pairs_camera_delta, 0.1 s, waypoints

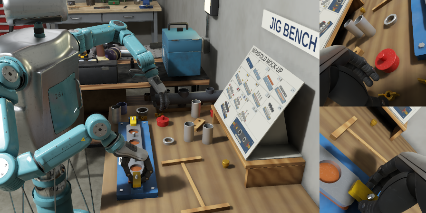R -72 224 1072, 2 91 41, 100 -5 7, 20, tips 16 28 124, 21 63 125, 5 63 125. L -5 -2 1548, 1 90 43, -67 -31 68, 32, tips 15 -23 124, 21 -70 126, 4 -70 126. Base. Camera 713, -1 -90 -43

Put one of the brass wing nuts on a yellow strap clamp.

R: position x=+0 y=+3 z=+1 grip=-14 thumb thumb_x=+2 thumb_y=+20 thumb_z=-7 index index_x=-1 index_y=-13 index_z=-4 middle middle_x=+0 middle_y=-7 middle_z=-3 | L: position x=+0 y=+0 z=+0 grip=-1 thumb thumb_x=+0 thumb_y=+0 thumb_z=+0 index index_x=+0 index_y=+0 index_z=+0 middle middle_x=+0 middle_y=+0 middle_z=+0 | base forward=+0 left=+0 turn_left=+0.0
